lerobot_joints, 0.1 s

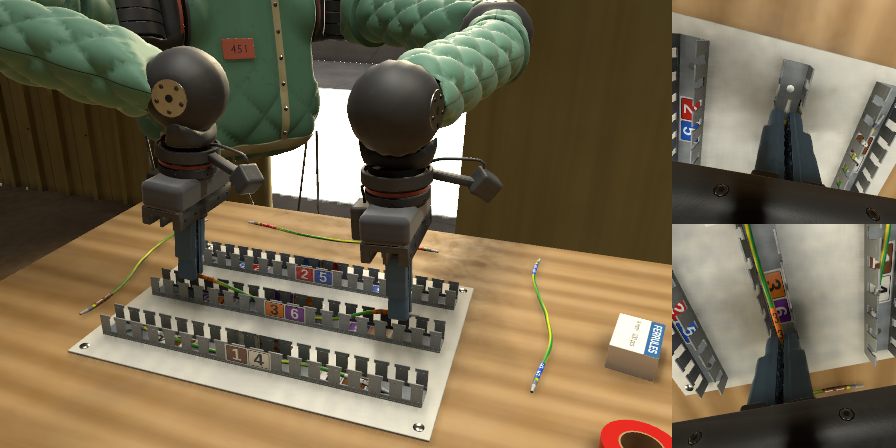R joints 112 56 -119 109 -82 80 8, 732 -352 844, -5 -5 -100, 65 -76 0, 3. L joints 90 1 -92 59 86 -89 -81, 926 -189 844, 5 5 -100, 65 -76 0, 3. Torso joints 522. Camera 1369 -533 1177, -79 47 -40, 51 86 1
{"right_j1.pos": 111.6, "right_j2.pos": 56.4, "right_j3.pos": -119.0, "right_j4.pos": 108.5, "right_j5.pos": -82.3, "right_j6.pos": 80.0, "right_j7.pos": 7.8, "right_grip.pos": 3, "left_j1.pos": 90.2, "left_j2.pos": 0.6, "left_j3.pos": -91.5, "left_j4.pos": 59.2, "left_j5.pos": 86.5, "left_j6.pos": -89.1, "left_j7.pos": -81.1, "left_grip.pos": 3, "t1.pos": 521.9}

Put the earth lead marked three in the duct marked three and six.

{"right_j1.pos": 111.6, "right_j2.pos": 56.4, "right_j3.pos": -119.0, "right_j4.pos": 108.5, "right_j5.pos": -82.2, "right_j6.pos": 80.1, "right_j7.pos": 7.9, "right_grip.pos": 35, "left_j1.pos": 90.2, "left_j2.pos": 0.6, "left_j3.pos": -91.5, "left_j4.pos": 59.2, "left_j5.pos": 86.5, "left_j6.pos": -89.2, "left_j7.pos": -81.1, "left_grip.pos": 36, "t1.pos": 521.9}
